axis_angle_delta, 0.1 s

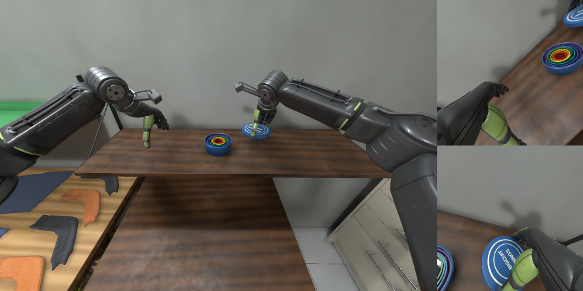R 654 -156 1151, 4 11 -99, 92 -39 0, 96, tips 15 -21 119, 21 107 124, 5 107 125, -13 102 122, -28 101 104. L 566 223 1167, -1 -1 -100, -98 17 1, 96, tips 15 17 120, 21 -111 122, 4 -111 122, -13 -112 119, -28 -109 99. Base. Head 0 35. Camera 113 1 1444, 82 0 -58, 0 -100 0

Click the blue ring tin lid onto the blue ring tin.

right position: -0.6 2.4 0.0; rotation: -0.01 0.01 1.00 5.0; thumb: -0.2 0.7 0.2; index: -0.1 -0.8 0.3; middle: 0.0 -0.3 0.0; ring: 0.1 -0.3 0.0; little: 0.0 0.0 0.0
left position: 0.0 0.0 0.0; thumb: 0.0 0.0 0.0; index: 0.0 0.0 0.0; middle: 0.0 0.0 0.0; ring: 0.0 0.0 0.0
base: 0.0 0.0 0.0
head: 0.0 0.1
